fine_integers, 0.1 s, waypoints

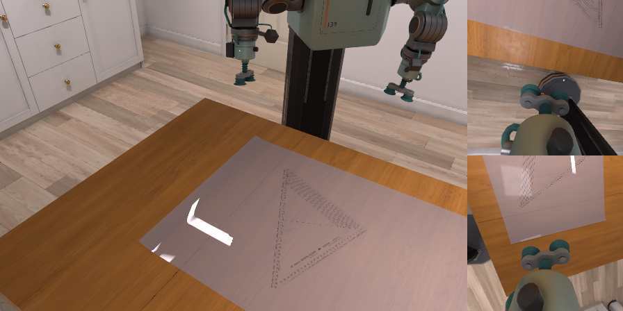R 482 -434 268, 24 -4 -97, 72 -66 21, 40. L 529 -20 210, -1 -15 -99, -74 -67 10, 40. Camera 1399 -636 758, -78 15 -61, 19 98 0
48155,-43366,26755,27254,12234,3090,4000,52927,-1977,20951,27487,-12146,815,4000

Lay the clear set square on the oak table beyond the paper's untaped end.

54301,-39703,22829,26274,12915,3389,4000,52901,-1978,20968,27482,-12147,813,4000
